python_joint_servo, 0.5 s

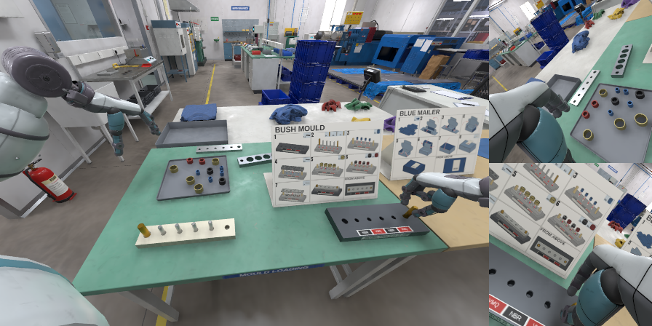R joints 114 69 -91 109 78 -48 14, 734 -310 937, 1 1 -100, 87 50 2, 9, tips 22 38 153, 23 79 155, 9 56 80. L joints 6 65 54 124 76 -91 13, 497 568 1081, 0 0 -100, -100 0 0, 119, tips 21 14 152, 30 -130 154, 6 -130 154. Torso joints 411. Base. Head 26 39. Camera 222 36 1373, 70 33 -64, 43 -90 0
right.servo_j([1.994, 1.202, -1.582, 1.901, 1.366, -0.843, 0.238])
right.gripper.move(0.009)
right.move_thumb(0.022, 0.038, 0.153)
right.move_index(0.023, 0.079, 0.155)
right.move_middle(0.009, 0.056, 0.080)
left.servo_j([0.113, 1.137, 0.949, 2.172, 1.319, -1.581, 0.234])
left.gripper.move(0.119)
left.move_thumb(0.021, 0.014, 0.152)
left.move_index(0.030, -0.130, 0.154)
left.move_middle(0.006, -0.130, 0.154)
torso.move(0.411)
base.move(0.000, 0.000, 0.000)
head.move(0.447, 0.689)

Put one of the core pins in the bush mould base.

right.servo_j([2.010, 1.142, -1.595, 2.115, 1.160, -0.928, 0.574])
right.gripper.move(0.017)
right.move_thumb(0.022, 0.033, 0.153)
right.move_index(0.023, 0.084, 0.155)
right.move_middle(0.009, 0.054, 0.092)
left.servo_j([0.112, 1.136, 0.947, 2.172, 1.318, -1.580, 0.234])
torso.move(0.412)
